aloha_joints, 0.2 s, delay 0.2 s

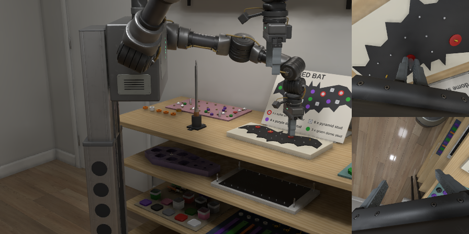R joints -27 142 34 98 -77 44 131, 477 -416 450, 0 0 -100, 0 100 0, 110. L joints 83 2 -117 36 -68 17 139, 661 173 52, 0 0 -100, -17 99 0, 13. Torso joints 781. Base. Camera 286 -1647 679, -6 95 -29, 100 6 -2
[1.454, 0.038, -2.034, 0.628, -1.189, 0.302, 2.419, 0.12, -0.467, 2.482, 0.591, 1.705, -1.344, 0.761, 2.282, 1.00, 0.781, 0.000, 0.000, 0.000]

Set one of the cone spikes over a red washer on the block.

[1.441, 0.024, -2.049, 0.594, -1.179, 0.316, 2.408, 0.00, -0.470, 2.484, 0.590, 1.701, -1.343, 0.762, 2.280, 1.00, 0.781, 0.000, 0.000, 0.000]
